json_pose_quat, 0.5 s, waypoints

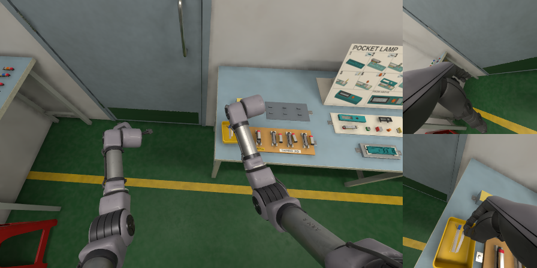R 562 -284 891, -19 25 -95, 82 -48 -29, 0, tips 14 41 124, 21 49 125, 5 45 63, -12 43 56, -28 40 50. L 663 219 834, 3 20 -98, -93 -34 -10, 96, tips 15 12 123, 26 -105 124, 5 -106 125, -16 -106 122, -40 -102 103. Base. Camera 218 -17 1644, 40 -12 -91, -29 -96 0
{"right": {"position": [0.562, -0.284, 0.891], "rotation": [0.158, -0.861, -0.482, 0.020], "gripper": 0.000, "thumb": [0.014, 0.041, 0.124], "index": [0.021, 0.049, 0.125], "middle": [0.005, 0.045, 0.063], "ring": [-0.012, 0.043, 0.056], "little": [-0.028, 0.040, 0.050]}, "left": {"position": [0.663, 0.219, 0.834], "rotation": [0.091, -0.818, 0.566, 0.045], "gripper": 0.096, "thumb": [0.015, 0.012, 0.123], "index": [0.026, -0.105, 0.124], "middle": [0.005, -0.106, 0.125], "ring": [-0.016, -0.106, 0.122], "little": [-0.040, -0.102, 0.103]}, "base": [0.000, 0.000, 0.000]}

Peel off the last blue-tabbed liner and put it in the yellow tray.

{"right": {"position": [0.564, -0.282, 0.886], "rotation": [0.156, -0.862, -0.483, 0.017], "thumb": [0.017, 0.051, 0.121], "index": [0.020, 0.040, 0.121]}, "left": {"position": [0.663, 0.219, 0.833]}}
